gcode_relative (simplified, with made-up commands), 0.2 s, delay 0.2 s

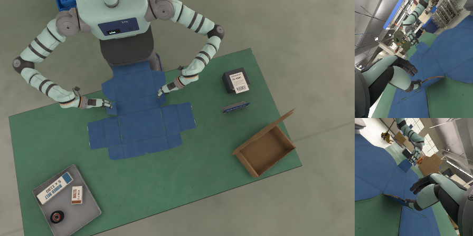R 457 -164 84, 8 33 -94, 22 92 34, 24, tips 14 24 103, 18 60 105, 4 60 105. L 454 150 85, 9 -32 -94, -22 91 -34, 21, tips 13 -27 103, 18 -61 105, 4 -61 105. Base. Camera 891 133 1259, -24 5 -97, 21 98 0

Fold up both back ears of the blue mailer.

T1 G91 G1 X0.1 Y-3.7 Z-1.4 A0.0 B0.0 C0.0 S21.0
T1 M100 (thumb) -0.7 -3.5 0.9
T2 G91 G1 X-0.1 Y3.2 Z-1.1 A0.0 B0.0 C0.0 S22.7
T2 M100 (thumb) -0.3 3.9 1.3
